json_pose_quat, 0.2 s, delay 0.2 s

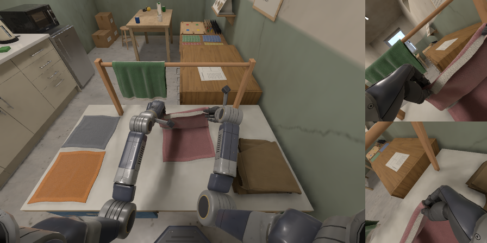R 650 -124 1017, 56 65 -52, 47 -76 -44, 0, tips 15 42 124, 22 53 126, 3 49 126, -12 47 122, -28 49 109. L 649 105 997, 45 -8 -89, -88 15 -46, 0, tips 14 -37 124, 22 -50 126, 3 -51 126, -12 -47 121, -28 -49 109. Base. Head 0 48. Camera 112 0 1535, 67 0 -74, 0 -100 0
{"right": {"position": [0.650, -0.124, 1.017], "rotation": [0.314, -0.861, -0.138, -0.375], "gripper": 0.000, "thumb": [0.015, 0.042, 0.124], "index": [0.022, 0.053, 0.126], "middle": [0.003, 0.049, 0.126], "ring": [-0.012, 0.047, 0.122], "little": [-0.028, 0.049, 0.109]}, "left": {"position": [0.649, 0.105, 0.997], "rotation": [0.151, -0.627, 0.743, -0.181], "gripper": 0.000, "thumb": [0.014, -0.037, 0.124], "index": [0.022, -0.050, 0.126], "middle": [0.003, -0.051, 0.126], "ring": [-0.012, -0.047, 0.121], "little": [-0.028, -0.049, 0.109]}, "base": [0.000, 0.000, 0.000], "head": [0.000, 0.838]}

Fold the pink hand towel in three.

{"right": {"position": [0.676, -0.123, 0.991], "rotation": [0.319, -0.870, -0.130, -0.353], "thumb": [0.021, 0.085, 0.098], "index": [0.018, 0.027, 0.112], "middle": [0.006, 0.034, 0.118]}, "left": {"position": [0.674, 0.107, 0.976], "rotation": [0.139, -0.636, 0.741, -0.164], "thumb": [0.022, -0.079, 0.100], "index": [0.017, -0.024, 0.111], "middle": [0.005, -0.037, 0.118], "little": [-0.028, -0.050, 0.109]}, "head": [0.001, 0.838]}
